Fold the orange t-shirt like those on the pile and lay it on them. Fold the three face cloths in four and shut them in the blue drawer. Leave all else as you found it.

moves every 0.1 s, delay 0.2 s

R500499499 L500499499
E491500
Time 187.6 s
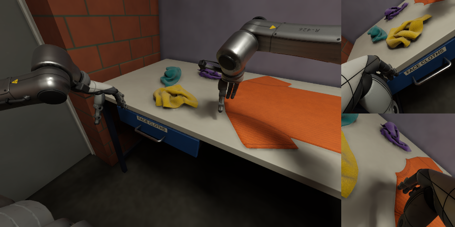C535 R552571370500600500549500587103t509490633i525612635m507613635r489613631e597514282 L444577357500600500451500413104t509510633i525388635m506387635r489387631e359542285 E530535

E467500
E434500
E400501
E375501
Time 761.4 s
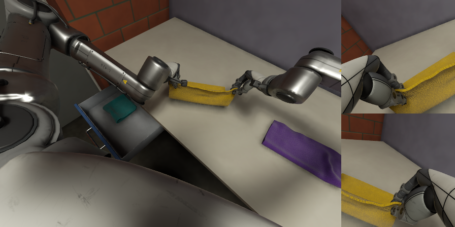C558 R568615345470594514519492598000t518548633i525562637m507557636r489552631e644553256 L505617358514598513477516404000t517457636i527445636m506445637r489448632e409547347 E522558

Rt502518492 Lt503472489
Rt502518493 Lt503472489
Rt502518493 Lt503472489
Rt502518492 Lt503472489
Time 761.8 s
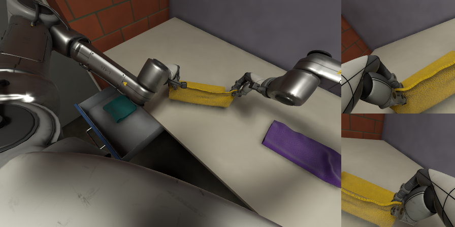C558 R568616345470594514519492598000t518547633i525562637m507557636r489552631e644554256 L505617357514598513477516404000t517457636i525444636m506444637r489448632e409548347 E522558

Rt502518492 L499499499t503473489
Rt502518492 Lt503473489
Rt502518492 L499499499t503473489
Rt502518492 Lt503473489
Rt502518492 Lt503473489
Rt502518492 Lt503473489
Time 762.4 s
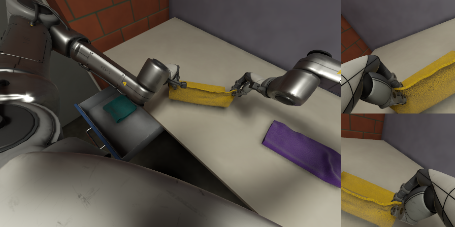C558 R568615345470594514519492598000t518547633i525562637m507557636r489552631e644553256 L505617357514598513477516404000t517456636i525444636m506444637r489448632e409548347 E522558

Rt502518492 Lt503473489
R500501502t502518493 L500500502499500501500t503473489
R500502506499501500500t502518493 L501502506498500501500t503473489
R501505511498501499500t502518492 L501505511496500502500t503473489
R502507515t502518492 L501507515495500503500t503473489
R502508517499501499500t502518492 L502507517494500503500t503473489
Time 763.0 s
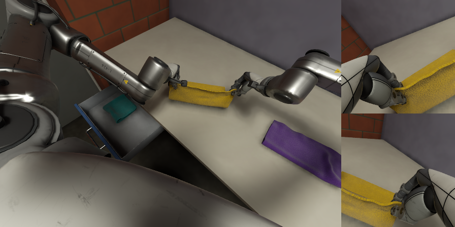C558 R569617349471595512520494598000t518548633i525562637m507557637r489552631e642554259 L505619361512599508476511403000t517456636i525443636m506444637r489448632e409547347 E522558

R502509516498502499500t502518492 L502508516494500503500t503473489e507494504
R501510516497501499500t502518492 L501509515495500503500t503473489e508494504
R501510516496499499500t502518492 L501509514495500502500t503473489
R501510516496498499500t502518492 L501509514495500501500t503473489
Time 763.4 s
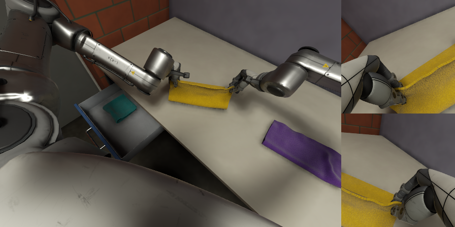C558 R569621355472595509521497598000t518547633i525562637m507557636r489552631e639556264 L506623367507600501476502403000t517456636i525443636m506444637r489448632e412544348 E522558

R501512515495499500500t502518492 L500510513495500501500t503473489
R501513514495499500500t502518492 L500510513496500501500t503473489
R501512514495499499500t502518492 L501511513496501501500t503473489
R502512514495499499500t502518492 L502511513495501501500t503473489
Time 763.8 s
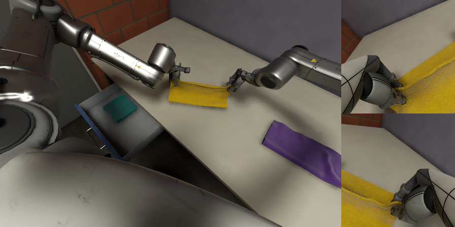C558 R570627362472596501519504598000t518547633i525562637m507557636r489552631e634558271 L507628373505600493476494403000t517456636i524443636m506444637r489448632e414544349 E522558

R501512514495499499500t502518492 L501511513495500501500t503473489
R501512515495499499500t502518492 L501511513495500501500t503473489
R502512515496499499500t502518492 L502512513496500501500t503473489
R502513514496499499500t502518492 L502512514496500501500t503473489e514502505
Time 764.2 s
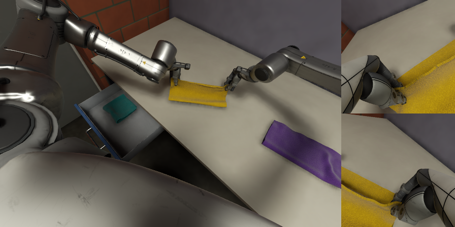C558 R570633368473596492517512598000t518547633i525562636m507557636r489552631e629560277 L507633379504599485475486404000t517456636i524443636m506444637r489448632e416545350 E522558

R502513514495499499500t502518492 L502512514495500501500t503473489
R502513514495499499500t502518492 L503511514495501501500t503473489
R502512514496499499500t502518492 L502511513496501501500t503473489
R502511511497499499500t502518492 L501510511497500501500t503473489
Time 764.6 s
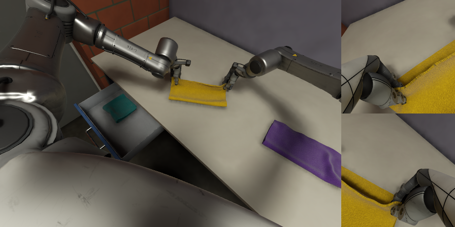C558 R571638375474595484515520597000t518547633i525562636m507557636r489552631e622564283 L508638385502597477475478406000t517456636i524443636m506444637r489448632e422545351 E522558

R502507507497499499500t502518492 L501507507498500501500t503473489
R501503503t502518492 L501503503t503473489
Rt502518492 L501500500500500500500t503473489
R500499499t502518492 L500499499t503473489
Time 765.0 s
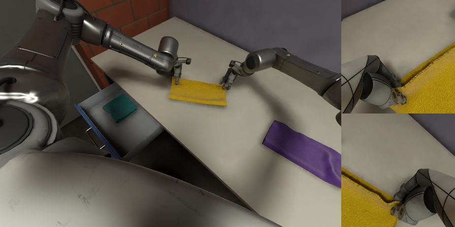C558 R572642378475595479514525596000t518547633i525562636m507557636r489552631e617566287 L509642388501596473475474407000t517456636i524443636m506444637r489448632e425547352 E522558

Rt502518492 Lt503473489
Rt502518492 Lt503473489
Rt502518492 Lt503473489
R500499500t502517493 L500499500t503474490
R501498503t500509496i498489496m499497497r500504501 L501499502t502484494i499509497m500504497r500496500
R502498506t500501499i499494498m499500498r500506501 L501498505t501492497i500505498m500503498r500497500
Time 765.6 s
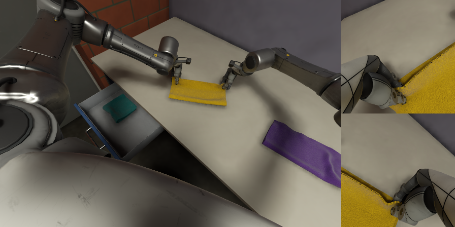C558 R572642379476595480514524596000t518547633i525562636m507557636r489552631e616567287 L509642389501596473475474407000t517456636i524443636m506444637r489448632e425547352 E522558

R502498506t498492501i500501499m500506499r500511501 L501498505t500501499i501496501m501497499r500493500
R500498504t499494501i500498499m500503499r500506500 L501499503t500498499i499502499m501501499r500498500
R500498503t499491501i500502499m500505500r500506499 L501499502t500501499i499498499m501497499r500496500
R500499502t499496501m500502500 L501498503t500499499i499502497m500500499r500499500
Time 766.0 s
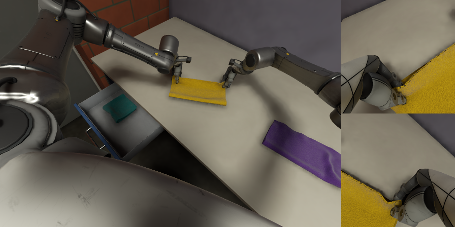C558 R573642381475595480514524596002t517542634i525561636m506560635r489560632e614567289 L509642391501596473475474407000t517457635i526441637m506442636r489443631e426547352 E522558

R501499502t499495500i500505500m500505500r500505500 L501498503t500502498i499498497m500496499r500496500
R501499502t500499500i500503500m500502500r500503500 L501498502t500500499i499500498m500498500r500498500
R500498502t499496499i500505500m500505500r500505500 L501498502t499504499i500496499m500495500r500495500
R500498502t500499500i500502500m500501500r500502500 L501499502t499504500i500495500r500496500
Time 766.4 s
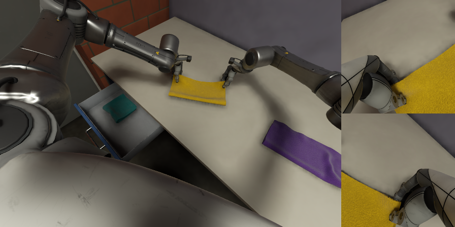C558 R573642383476595480514524596012t516536635i525564635m506565635r489565631e613567290 L510642392501596473475474407002t517459634i524441634m507440635r489440631e427547353 E522558

R501498502t499496500i500504500m500504500r500504500 L501499502t499507500i501493501m500494500r500493500
Rt499494500i500506500m500506500r500506500 L501499501t499508501i500492502m500492501r500492500
R500499499t498491500i500510500m500510500r500510500 Lt498510500i500490501m500490500r500490500
Rt498489500i500511500m500511500r500511500 Lt498511500i500489501m500489500r500490500
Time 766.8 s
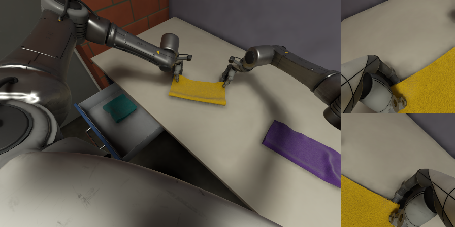C558 R573641384476595480514524596022t515532634i525570635m506570635r489571631e612567290 L510642394501596473475474407017t516466634i525433635m507433635r489432631e428547353 E522558

Lt498511500i500490500m500490500r500490500
Lt499507500r500493500
hold
hold
